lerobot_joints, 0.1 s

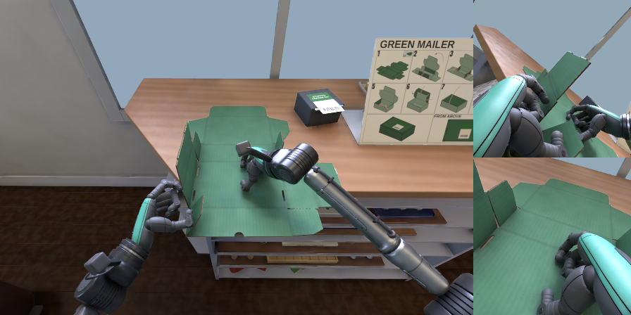R joints 28 27 -41 108 24 -63 56, 495 -13 0, 0 45 -90, 100 1 0, 28, tips 16 17 107, 16 77 108, 6 43 74, -10 40 66, -21 39 60. L joints -30 18 -6 121 136 -16 -47, 388 105 52, 45 -89 -8, -88 -43 -20, 29, tips 16 -16 107, 16 -77 108, 6 -43 74, -10 -40 66, -21 -39 60. Torso joints 289. Base. Head 0 42. Camera 115 0 475, 69 0 -72, 0 -100 0
{"right_j1.pos": 27.5, "right_j2.pos": 26.9, "right_j3.pos": -41.1, "right_j4.pos": 107.9, "right_j5.pos": 24.4, "right_j6.pos": -63.0, "right_j7.pos": 56.3, "right_grip.pos": 30, "right_thumb_x.pos": 16.1, "right_thumb_y.pos": 16.7, "right_thumb_z.pos": 106.7, "right_index_x.pos": 16.2, "right_index_y.pos": 77.2, "right_index_z.pos": 107.7, "right_middle_x.pos": 6.5, "right_middle_y.pos": 43.2, "right_middle_z.pos": 74.2, "right_ring_x.pos": -9.9, "right_ring_y.pos": 40.4, "right_ring_z.pos": 66.0, "right_little_x.pos": -21.3, "right_little_y.pos": 39.3, "right_little_z.pos": 59.6, "left_j1.pos": -30.4, "left_j2.pos": 18.2, "left_j3.pos": -5.7, "left_j4.pos": 121.3, "left_j5.pos": 136.3, "left_j6.pos": -15.8, "left_j7.pos": -46.8, "left_grip.pos": 30, "left_thumb_x.pos": 16.3, "left_thumb_y.pos": -16.4, "left_thumb_z.pos": 106.7, "left_index_x.pos": 16.0, "left_index_y.pos": -77.3, "left_index_z.pos": 107.6, "left_middle_x.pos": 6.3, "left_middle_y.pos": -43.2, "left_middle_z.pos": 74.4, "left_ring_x.pos": -9.7, "left_ring_y.pos": -40.2, "left_ring_z.pos": 66.3, "left_little_x.pos": -21.2, "left_little_y.pos": -39.3, "left_little_z.pos": 59.9, "t1.pos": 289.3, "forward.pos": 0.0, "left.pos": 0.0, "turn_left.pos": 0.0, "pan.pos": -0.1, "tilt.pos": 42.0}

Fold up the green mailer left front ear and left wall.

{"right_j1.pos": 27.0, "right_j2.pos": 26.7, "right_j3.pos": -41.6, "right_j4.pos": 106.7, "right_j5.pos": 23.7, "right_j6.pos": -61.6, "right_j7.pos": 56.0, "right_grip.pos": 31, "right_thumb_x.pos": 13.2, "right_thumb_y.pos": 15.7, "right_thumb_z.pos": 107.1, "right_index_x.pos": 15.6, "right_index_y.pos": 78.5, "right_index_z.pos": 108.5, "right_middle_x.pos": 6.5, "right_middle_y.pos": 43.2, "right_middle_z.pos": 74.3, "right_ring_x.pos": -9.9, "right_ring_y.pos": 40.4, "right_ring_z.pos": 66.1, "right_little_x.pos": -21.0, "right_little_y.pos": 39.3, "right_little_z.pos": 59.7, "left_j1.pos": -30.1, "left_j2.pos": 5.4, "left_j3.pos": -4.6, "left_j4.pos": 117.1, "left_j5.pos": 135.4, "left_j6.pos": -22.7, "left_j7.pos": -61.1, "left_grip.pos": 30, "left_thumb_x.pos": 16.2, "left_thumb_y.pos": -16.8, "left_thumb_z.pos": 105.9, "left_index_x.pos": 16.0, "left_index_y.pos": -76.9, "left_index_z.pos": 107.6, "left_middle_x.pos": 5.6, "left_middle_y.pos": -43.3, "left_middle_z.pos": 74.0, "left_ring_x.pos": -9.7, "left_ring_y.pos": -40.5, "left_ring_z.pos": 66.2, "left_little_x.pos": -21.4, "left_little_y.pos": -38.9, "left_little_z.pos": 59.7, "t1.pos": 289.0, "forward.pos": 0.0, "left.pos": -0.1, "turn_left.pos": 0.0, "pan.pos": -0.1, "tilt.pos": 41.9}
